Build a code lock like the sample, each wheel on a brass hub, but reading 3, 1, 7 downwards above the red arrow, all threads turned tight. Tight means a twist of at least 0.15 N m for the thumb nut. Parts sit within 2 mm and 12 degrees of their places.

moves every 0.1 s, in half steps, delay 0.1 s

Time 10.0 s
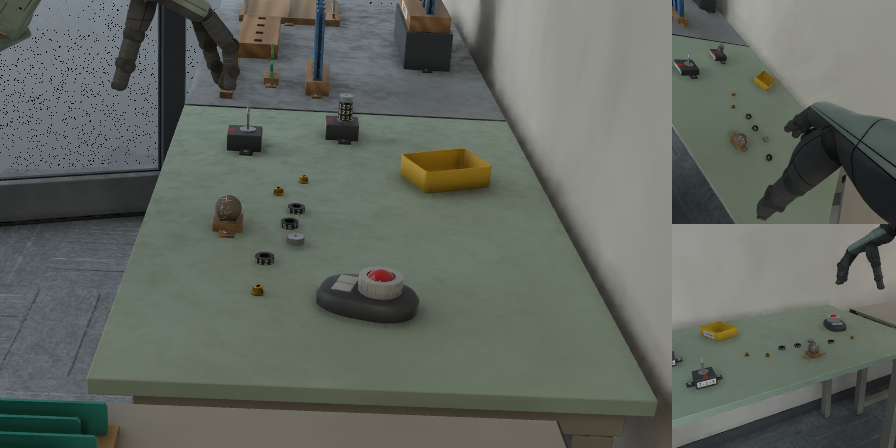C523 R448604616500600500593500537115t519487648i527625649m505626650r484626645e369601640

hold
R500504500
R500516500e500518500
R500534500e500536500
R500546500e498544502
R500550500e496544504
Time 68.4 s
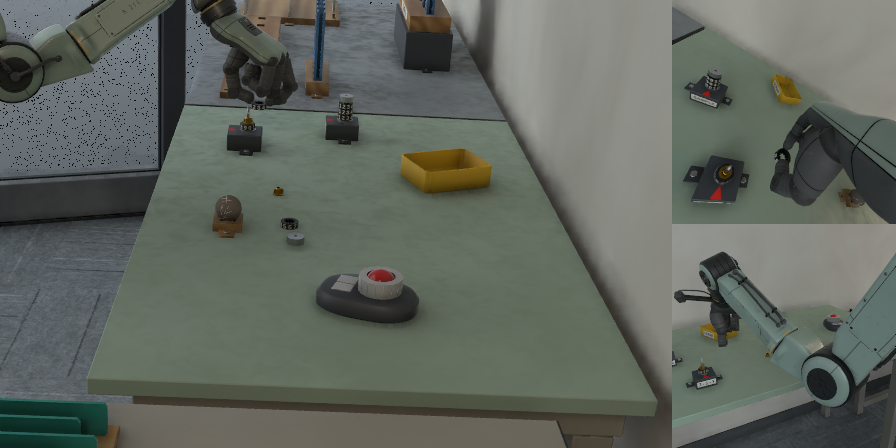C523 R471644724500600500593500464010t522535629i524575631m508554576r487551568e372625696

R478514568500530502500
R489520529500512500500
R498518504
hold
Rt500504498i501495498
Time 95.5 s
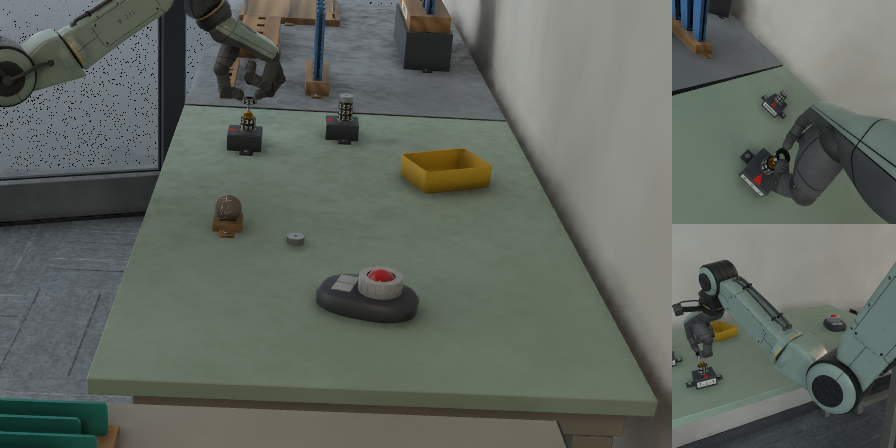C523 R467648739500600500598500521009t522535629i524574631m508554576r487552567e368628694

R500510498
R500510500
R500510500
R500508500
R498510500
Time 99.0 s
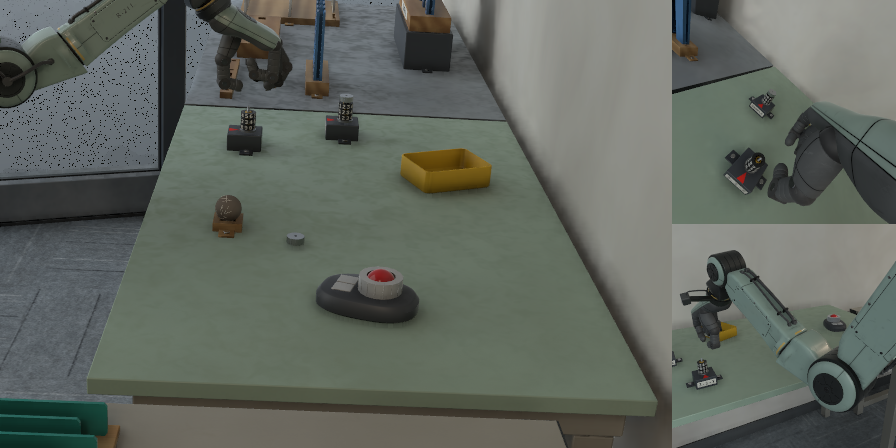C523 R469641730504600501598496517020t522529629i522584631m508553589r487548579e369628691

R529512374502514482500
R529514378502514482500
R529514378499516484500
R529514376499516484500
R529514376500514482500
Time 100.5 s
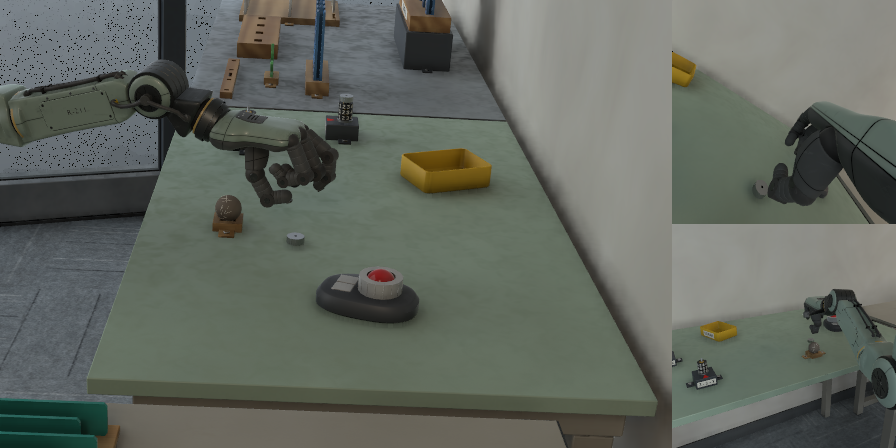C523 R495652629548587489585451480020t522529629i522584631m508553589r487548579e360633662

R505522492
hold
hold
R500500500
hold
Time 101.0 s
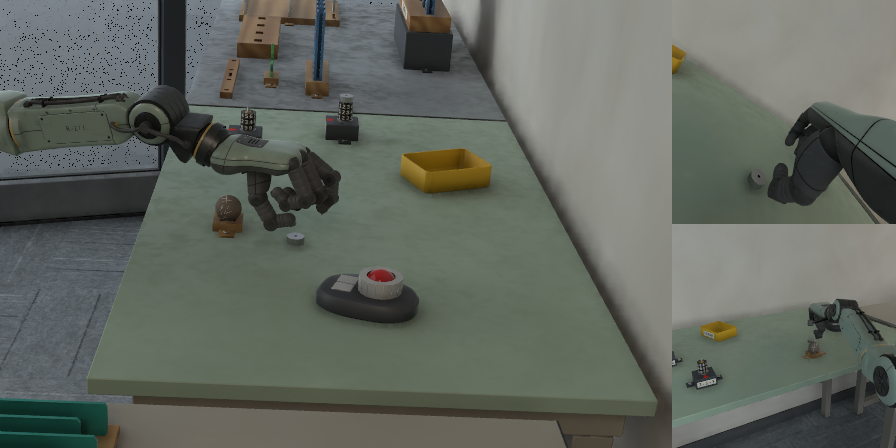C523 R496657625549586488584449479020t522529629i522584631m508553589r487548579e360632661

hold
R498504504503490516500
R495508510505478533500
R495510514506472543500
R495512516504468549500
R495514516502468548500
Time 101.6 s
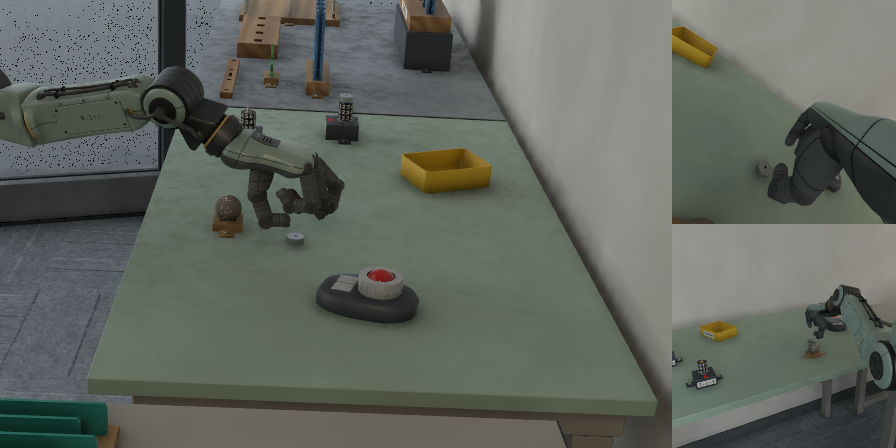C523 R494660628527596497596472493020t522529629i522584631m508553589r487548579e368629657

R495530514500474540500
R495544512501482530500
R497536506501490516500
R500518502
R500508500
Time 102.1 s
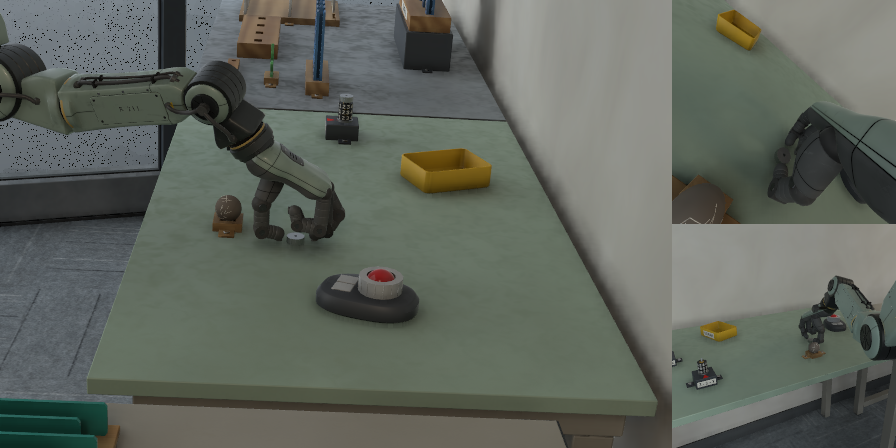C523 R492668630500600500599500511020t522529629i522584631m508553589r487548579e382620652

hold
hold
hold
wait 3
Rt500503500i500497500
Rt500505500i501495500
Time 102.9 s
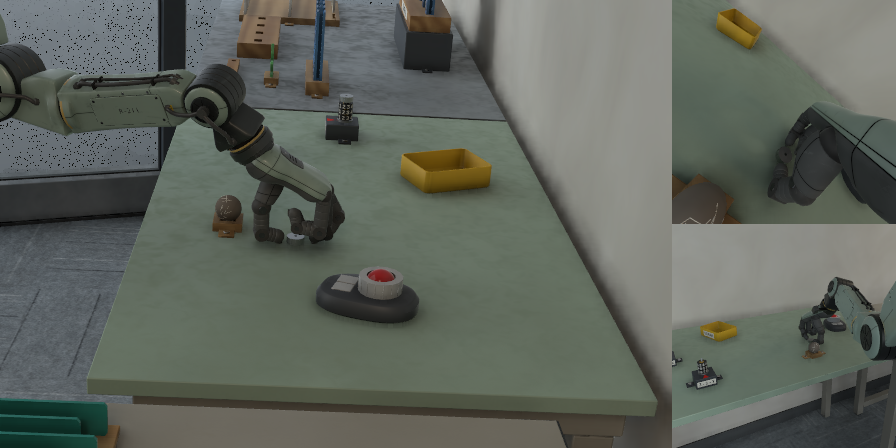C523 R492669630500600500599500511020t522529629i523583631m508553589r487548579e382620652

R500500502i501495500
Ri501495500
Rt500502500i500495500
Ri500495500
Rt500500499i500499499
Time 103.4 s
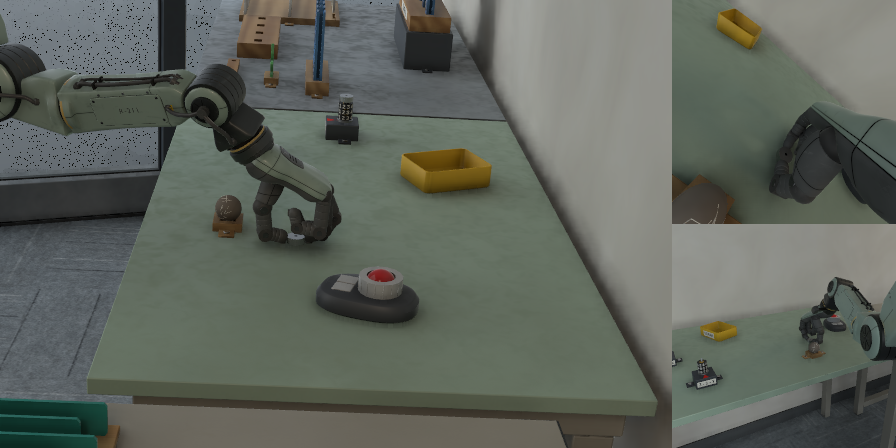C523 R492669631500600500599500511011t522534629i523576631m508553589r487548579e382620652

Ri500498499m500500499
Rt501503498i501496498m500500496r500500497
Rt501505498i501495498r500500496
Rm500500496
Rt500505499i501494498m500500496r500500497
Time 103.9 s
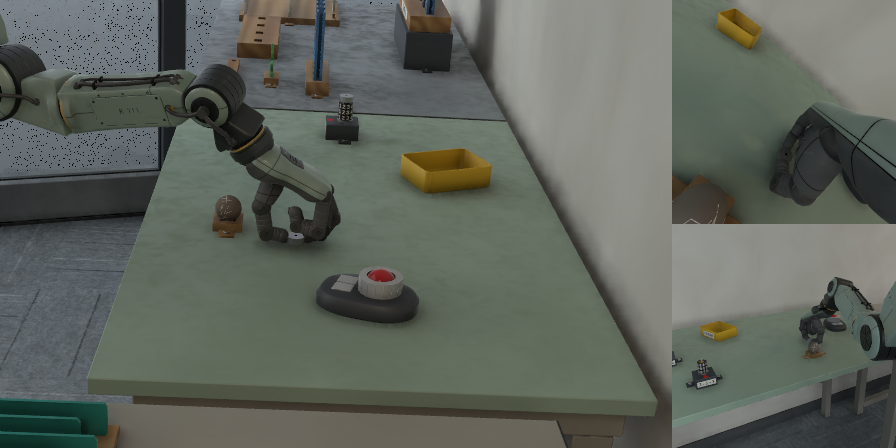C523 R492669631500600500599500511009t522535628i524574630m508553586r487548576e382620652

Rm500500496r500500497
Rm500500496r500500497
Rt501505498m500500496r500501497
hold
Rm500500497r500501497
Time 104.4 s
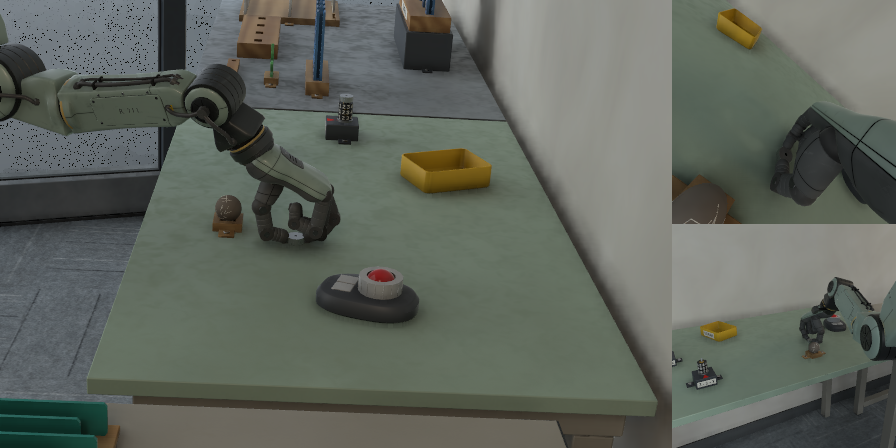C523 R492669631500600500599500511009t522535629i524574631m508553579r487549571e382620652

hold
Rm500501498r500501498
hold
Rr500502499
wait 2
R500490500
R500476502
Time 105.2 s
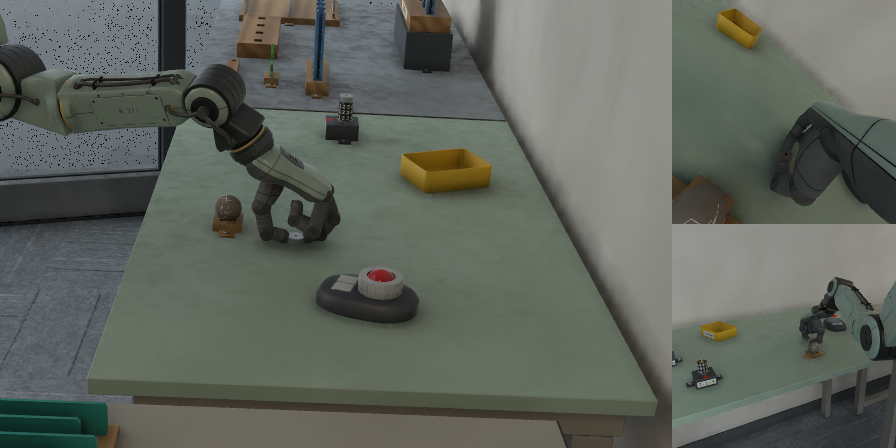C523 R492669631500600500599500511009t522536629i524574631m508554576r487552568e382620652

R497448510500496500500
R494426528500490502500
R486436567500474502500
R477462604500460500500
R471478620500454500500
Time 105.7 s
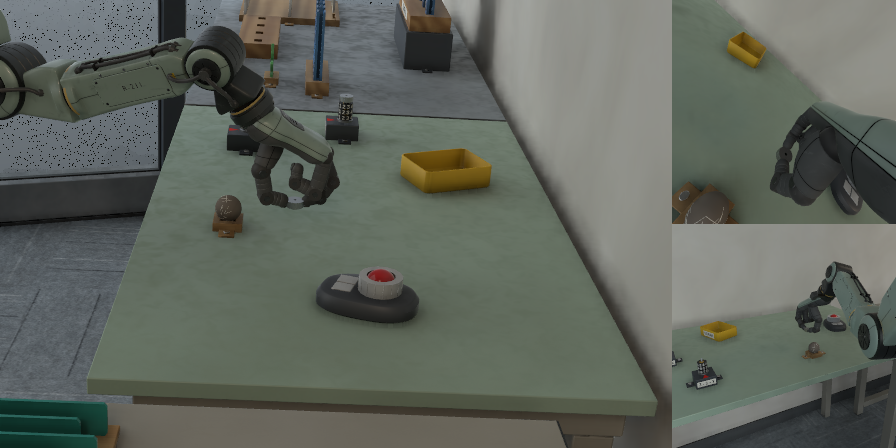C523 R490656638500600500598500520009t522536629i524574631m508554576r487552568e383620654

R471482624500452502500
R471484626502450502500
R471486626502450502500
R471484626502452502500
R471484626502452502500
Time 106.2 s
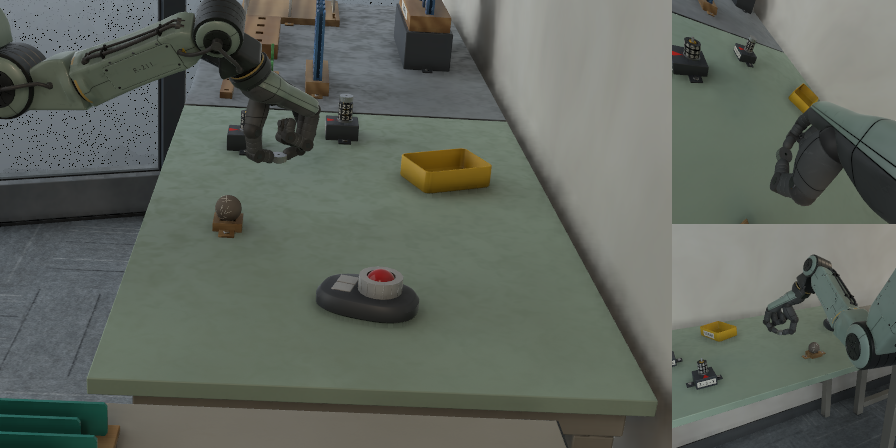C523 R483650671501600499579500561009t522536629i524574631m508554576r487552568e382622663

R471482624502450500500
R471484624502450500500
R471484626502452502500
R471482626502452502500
R471484626502450500500
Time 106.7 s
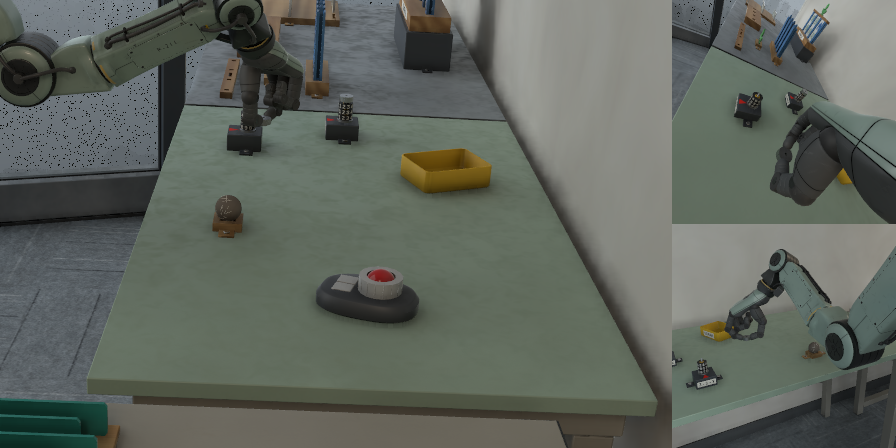C523 R475646705501600499544501590009t522536629i524574631m508554576r487552568e386620674

R471486624502452500500
R474498614502456502500
R477510596502462502500
R485520559502478500500
R494520522502492500500
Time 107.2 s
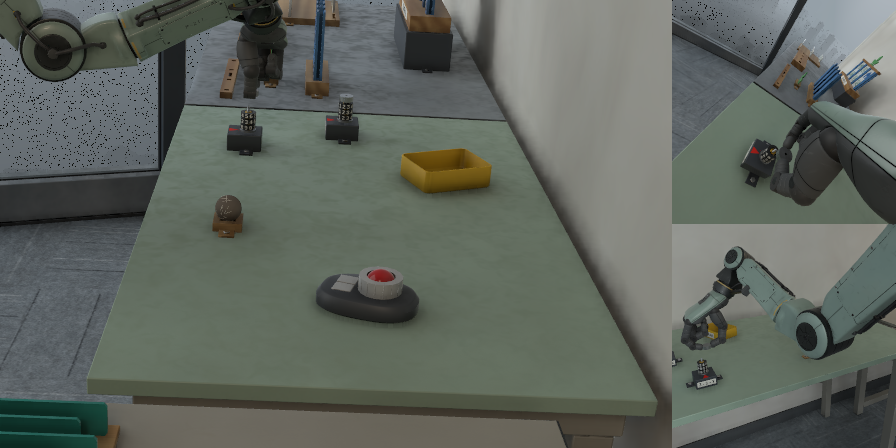C523 R468645737500600499503501600009t522536629i524574631m508554576r487552568e392613688

R500514502
hold
hold
hold
hold
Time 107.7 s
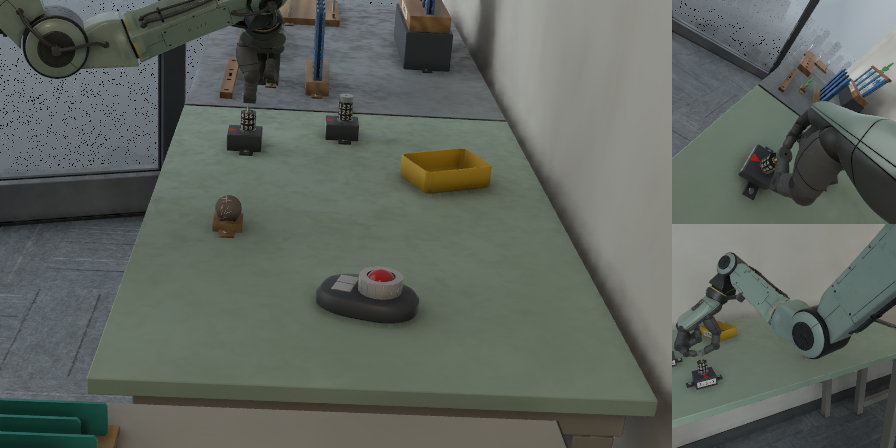C523 R467648740500600500499500600009t522536629i524574631m508554576r487552568e392613689

hold
hold
R498502500
R498506500
R498510500
R498510498
